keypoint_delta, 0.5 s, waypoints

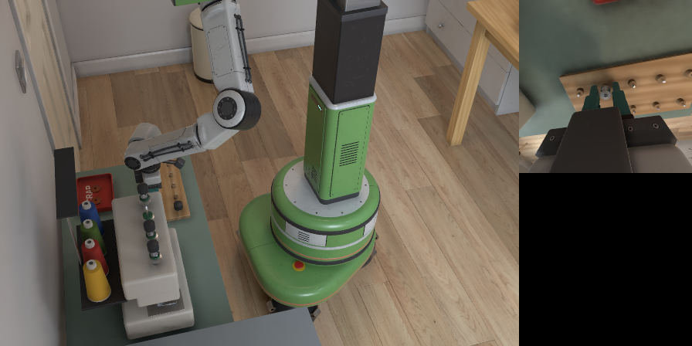R -312 1373 1351, 0 100 0, -25 0 97, 26. Base. Camera 2128, 0 69 73, 100 0 0

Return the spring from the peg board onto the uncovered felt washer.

R500500500497500510502500490
